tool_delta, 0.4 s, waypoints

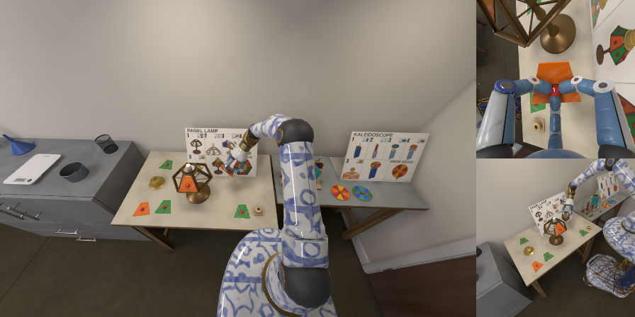R -51 673 507, -53 80 -29, 50 57 65, 13, tips 0 -15 131, 12 7 132, -13 7 132. Base. Camera 833, 0 75 66, 100 0 0

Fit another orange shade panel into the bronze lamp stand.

R557443502522515444487t500507496i488494492m512494492 B500500500
